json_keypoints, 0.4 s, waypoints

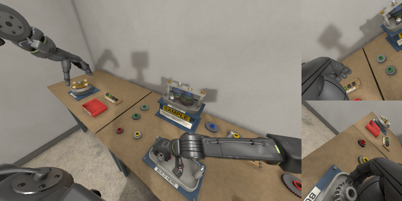R 345 72 77, 0 0 -100, 25 97 0, 33, tips 13 15 104, 20 60 105, 6 61 105, -8 35 47, -18 35 43. L 364 438 395, 0 0 -100, -100 0 0, 81, tips 13 10 103, 18 -89 104, 3 -90 105, -11 -90 102, -24 -88 86. Base. Camera 132 35 571, 73 30 -62, 39 -92 0
{"right": {"points": [345.7, 72.4, 196.8, 338.6, 46.5, 76.9, 351.8, 97.5, 76.7], "thumb": [13.3, 15.4, 104.3], "index": [20.5, 60.0, 105.3], "middle": [5.6, 61.2, 105.0], "ring": [-8.1, 35.2, 47.3], "little": [-18.3, 34.8, 42.6]}, "left": {"points": [364.4, 438.2, 514.7, 313.8, 438.0, 394.8, 414.4, 437.9, 394.6], "thumb": [12.6, 10.4, 103.3], "index": [17.7, -89.1, 104.2], "middle": [3.4, -89.6, 105.2], "ring": [-10.5, -90.1, 102.1], "little": [-23.6, -87.9, 85.7]}, "base": [0.0, 0.0, 0.000]}

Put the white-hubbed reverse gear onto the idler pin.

{"right": {"points": [344.7, 71.7, 179.0, 340.3, 53.3, 59.0, 349.7, 89.8, 59.0], "thumb": [14.3, 29.3, 101.3], "index": [19.6, 52.8, 103.2], "middle": [5.3, 53.8, 102.9], "ring": [-8.1, 35.4, 47.3], "little": [-18.1, 34.9, 42.5]}, "left": {"points": [364.1, 438.2, 514.8, 313.5, 437.9, 395.0, 414.1, 437.9, 394.7]}, "base": [-0.2, -0.1, 0.000]}
